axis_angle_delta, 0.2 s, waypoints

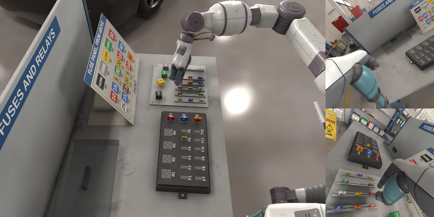R 687 -447 61, 5 9 -99, 44 89 10, 2, tips 21 42 153, 24 75 155, 9 54 92. L 501 247 288, 0 0 -100, -100 0 0, 119, tips 22 14 152, 30 -130 154, 6 -130 154. Camera 740 411 905, 1 -63 -77, -100 -4 1

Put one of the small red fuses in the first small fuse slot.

right position: -1.0 0.4 -2.5; rotation: 0.01 0.05 1.00 11.2; gripper: 0.3; thumb: 0.0 0.1 -0.1; index: 0.0 0.0 0.0; middle: 0.0 0.0 0.0
left position: 0.0 0.0 0.0; rotation: -0.44 -0.61 0.66 0.1
